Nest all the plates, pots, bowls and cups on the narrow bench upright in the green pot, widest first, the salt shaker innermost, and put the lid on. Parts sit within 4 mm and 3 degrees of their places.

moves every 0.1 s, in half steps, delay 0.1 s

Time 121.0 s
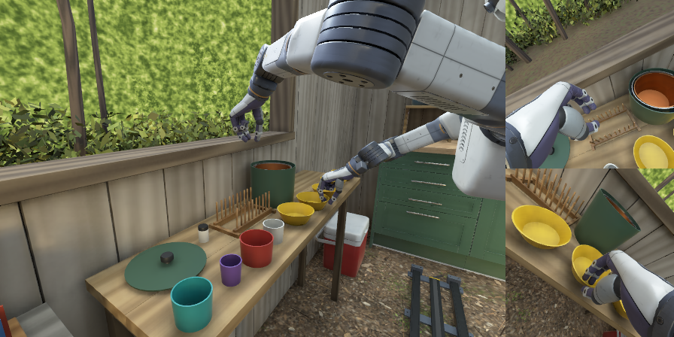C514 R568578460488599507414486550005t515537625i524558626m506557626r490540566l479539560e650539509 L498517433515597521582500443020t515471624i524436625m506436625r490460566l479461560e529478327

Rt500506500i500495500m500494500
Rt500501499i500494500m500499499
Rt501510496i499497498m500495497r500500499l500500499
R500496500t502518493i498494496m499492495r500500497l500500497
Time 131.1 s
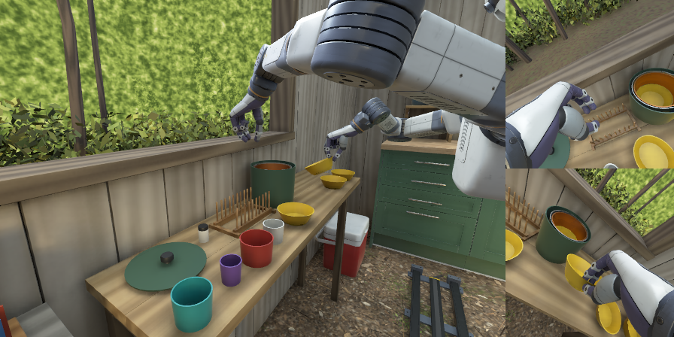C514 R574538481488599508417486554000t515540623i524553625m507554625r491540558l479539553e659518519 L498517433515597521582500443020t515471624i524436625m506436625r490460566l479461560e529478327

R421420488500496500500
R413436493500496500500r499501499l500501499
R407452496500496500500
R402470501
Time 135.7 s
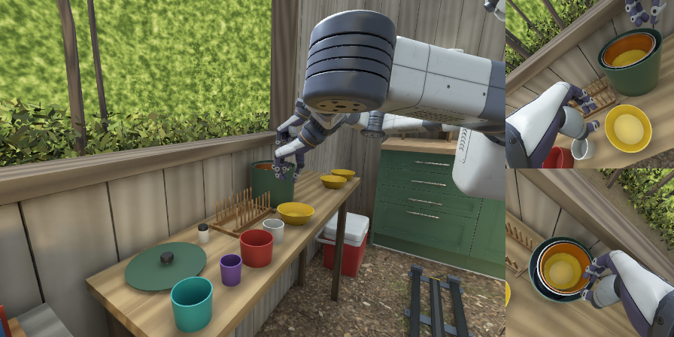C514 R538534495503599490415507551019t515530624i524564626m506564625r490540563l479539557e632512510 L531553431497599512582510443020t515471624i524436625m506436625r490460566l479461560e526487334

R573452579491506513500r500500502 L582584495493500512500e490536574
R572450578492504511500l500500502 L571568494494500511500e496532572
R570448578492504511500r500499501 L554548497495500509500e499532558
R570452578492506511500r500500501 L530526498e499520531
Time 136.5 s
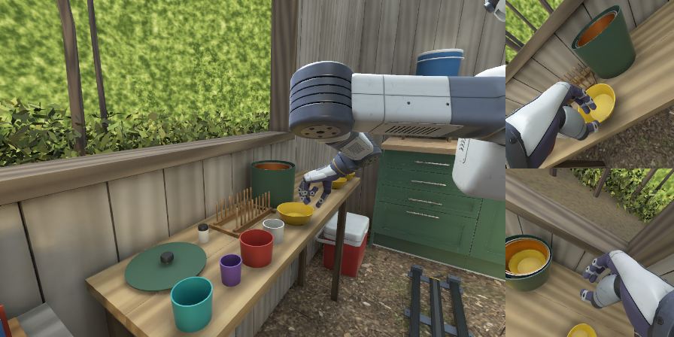C514 R563517524486597479418500557020t515529625i524564626m506564625r490540566l478539560e664510521 L547568430489599508581514443020t515471624i524436625m506436625r490460566l479461560e524495349

R508502511
hold
hold
hold
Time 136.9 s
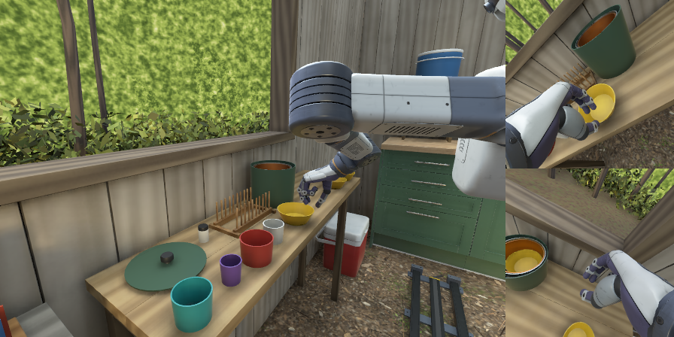C514 R564517526485597479418500557020t515529625i524564626m506564625r490540566l478539560e665511521 L546568430489599508581514443020t515471624i524436625m506436625r490460566l479461560e524495349

L500506500
L500512500
L500524500
L500534500
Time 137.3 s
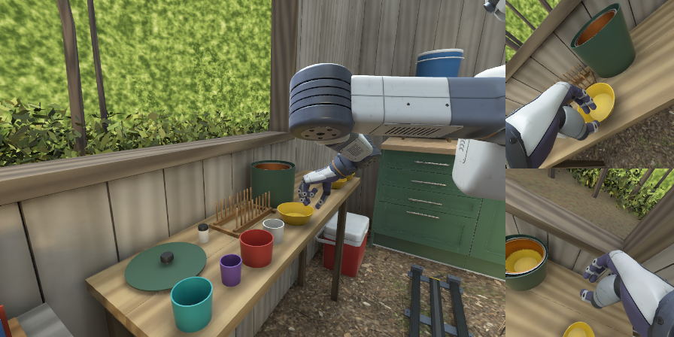C514 R564517526485597479418500557020t515529625i524564626m506564625r490540566l478539560e665510521 L546570430489599508581514443020t515471624i524436625m506436625r490460566l479461560e524497349

L500540500
L500540500t500495500i500504500m500504500
L500530500
L500516500t500495500i500504500m500504500e501502507
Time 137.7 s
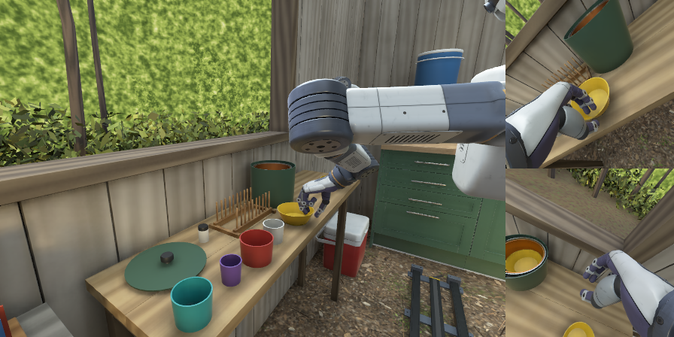C514 R564517526485597479418500557020t515529625i524564626m506564625r490540566l478539560e665510521 L546578430489599508581514443013t515467624i524439625m506439625r490460566l479461560e525502350

L500504500t500495500i500504500m500504500e500494504
Li500504500m500504500e501498503
Lt500496500i500505500m500504500
R500498500 Lt500495500i500505500m500504500
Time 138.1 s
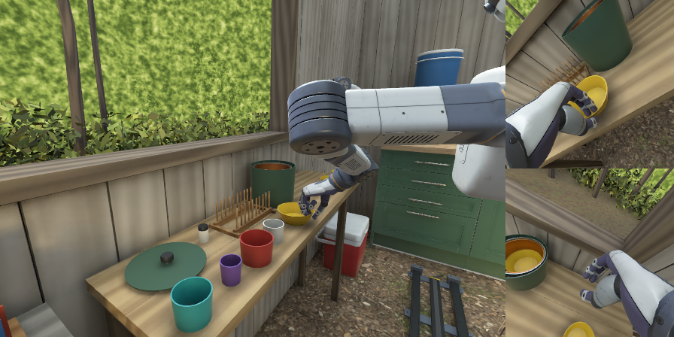C514 R564517526485597479418500557020t515529625i524564626m506564625r490540566l478539560e665511521 L546578430489599508581514443004t516463625i524443625m506443625r490460566l479461560e525502351

Li500505500m500504500
L500496500t500496498i499502499m500501499
L500486500t501488495i498504497m499504497r500499498l500499498
L501462503t502481492i498507496m499507496r500500497l500500497
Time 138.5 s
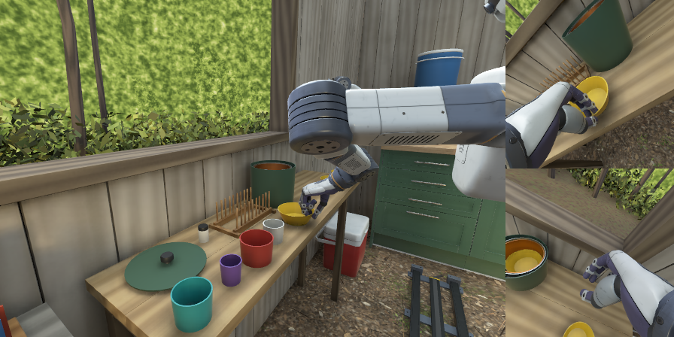C514 R564517526485597479418500557020t515529625i524564626m506564625r490540566l478539560e665511521 L546576430489599508581514443000t515460624i524445625m506445625r490459565l479461559e524501351

L501432507t502481492i498509496m499508496r500500497l501500497
L502408513t502483493r500500497l501500497e502442496
L504396518500502500500t502487495i498508497m500507497r500500497e504430497
L504390522500504500500t501491497i498507498m500506498r500500497l500500498e509426500
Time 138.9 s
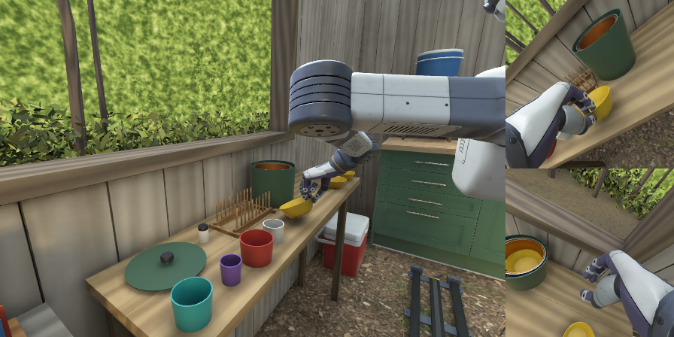C514 R564517526485597479418500557020t515529625i524564626m506564625r490540566l478539560e665510521 L547560432489599508581514443000t515458623i524445625m506445625r490460562l479461555e525491350

L505388525m500506497r500500497l500500498
L503392529500504500500t501490496i499508497l500500498
L500400534t502487495i499509496m500507496r500499497l500499498
R500500500 L494412542500504500500t502485494i498510496m499508496l500499498e516450517
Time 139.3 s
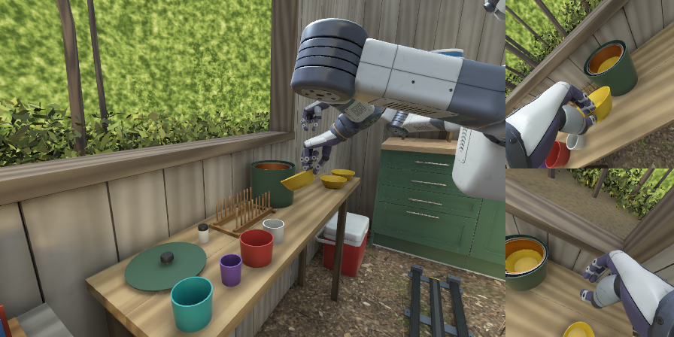C514 R565517526485597479418500557020t515529625i524564626m506564625r490540566l478539560e665510521 L547538438489599509579514441000t515459623i524445625m506445625r491460558l479460553e527478350

L489426555
L479444570500504500500t502484494r499499499l500499499
L470464583
L460478592500504500500
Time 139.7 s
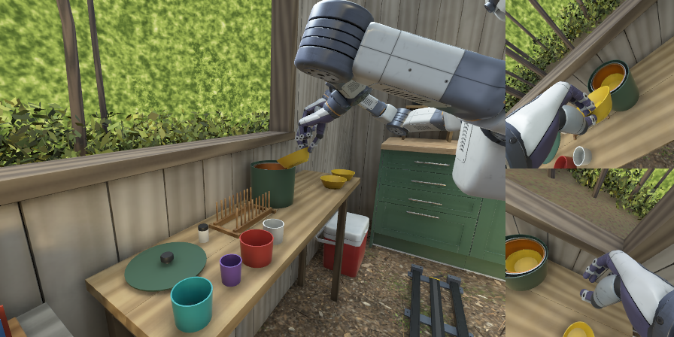C514 R565517526485597479418500557020t515529625i524564626m506564625r490540566l478539560e665510521 L543526452489599508578514439000t515458623i523445625m505445625r490459557l478459551e529473358

L453490597t502485494r500498499e514502564
L449496597502502501500e516506565
L449498593502502501500e517512563
L455500576502504501500e514516555
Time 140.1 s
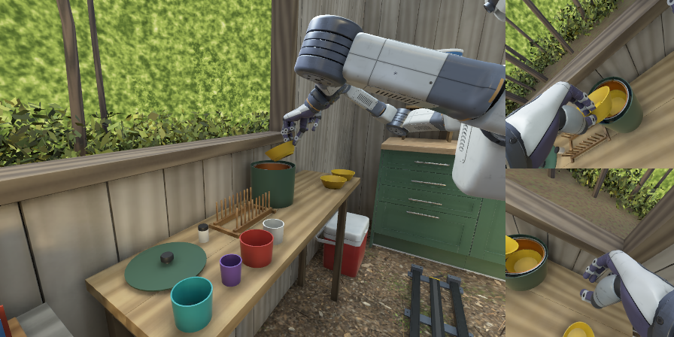C514 R565517526485597479418500557020t515529625i524564626m506564625r490540566l478539560e665510521 L532524473490599508576513437000t515458623i523445625m505445625r490457556l478459551e532474371

L466500552e510512537
L481502528
L492500511
hold
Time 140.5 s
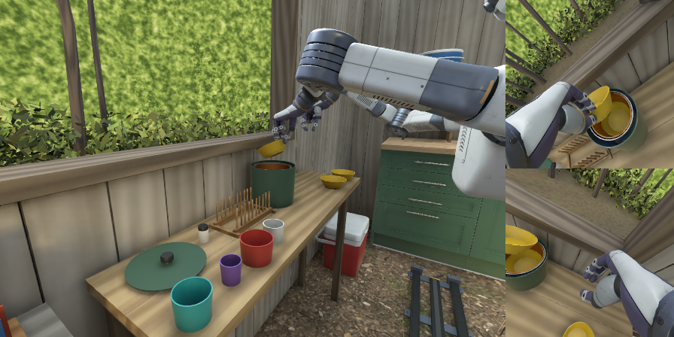C514 R564517526485597479418500557020t515529625i524564626m506564625r490540566l478539560e665510521 L528525479490599509576513436000t515458623i523445625m505445625r490457556l478459551e534476376

hold
hold
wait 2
L500512500498500499500t501486494m500509495l500499500
L499524502496500498500
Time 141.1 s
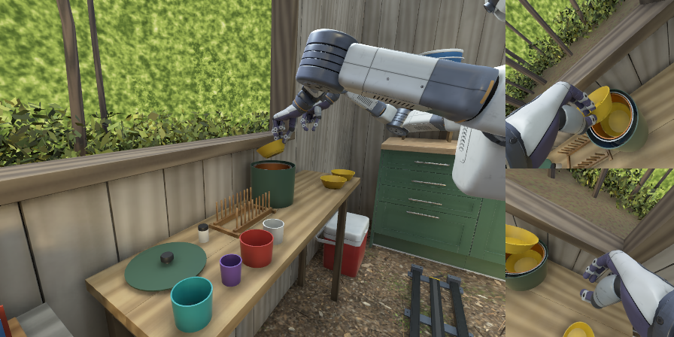C514 R565517526485597479418500557020t515529625i524564626m506564625r490540566l478539560e665510521 L528525478490599509576513436000t515458623i523445625m505445625r490457556l478458551e534476376

L499546506494500495500
L498562508491500491500
L498572508489500487500e502532522
L496568507488500485500
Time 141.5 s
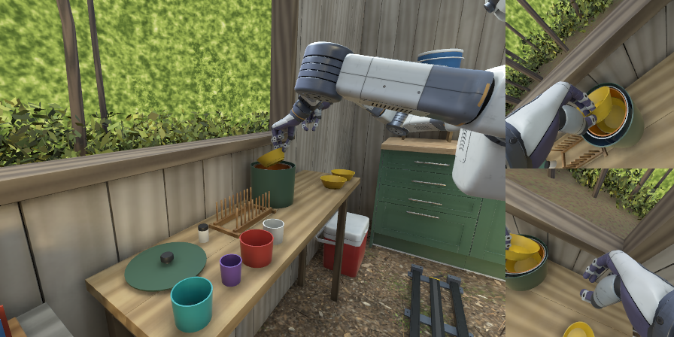C514 R564517526485597479418500557020t515529625i524564626m506564625r490540566l478539560e665510521 L528537480496600503576505436000t515459623i523445625m506445625r490457556l478458551e534482380

L496560507486500484500
L497550505485500481500
L498542504485500481500
L500538500483500480500
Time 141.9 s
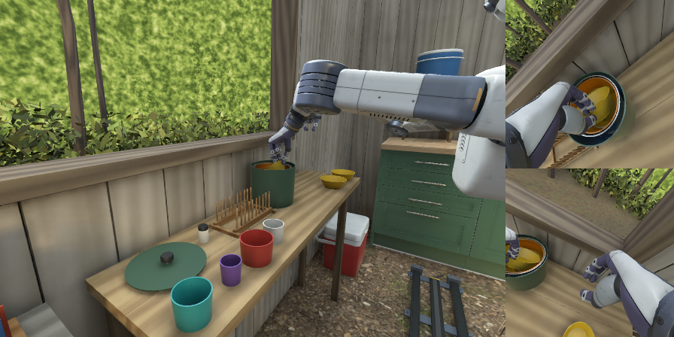C514 R564517526485597479418500557020t515529625i524564626m506564625r490540566l478539560e665510521 L528548480509599493576488436000t515459623i523445625m506445625r490457556l478458551e535488385

L501534498482500482500
L502530496484500483500t501489496i499508497m500506497
L503524499487500486500t500496499i500503499m500502499
L501520498491500491500t500501500i500498500m500498501
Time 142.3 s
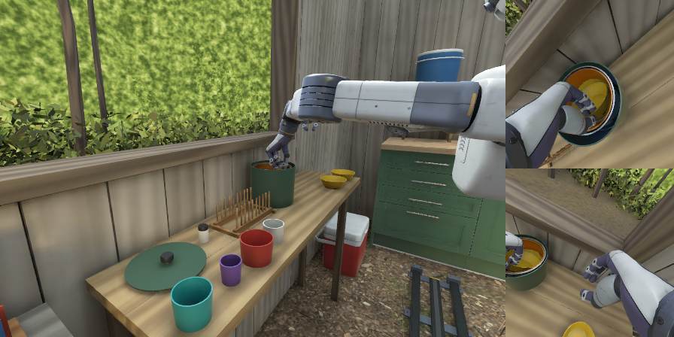C514 R565517526485597479418500557020t515529625i524564626m506564625r490540566l478539560e665510521 L529554479522596481573471438000t515461624i523445625m506446624r490457556l478458551e537493389

L499510502496500495500t500502499i500496500m500496500
L497502501i500496500m500496500
Li500497500
hold
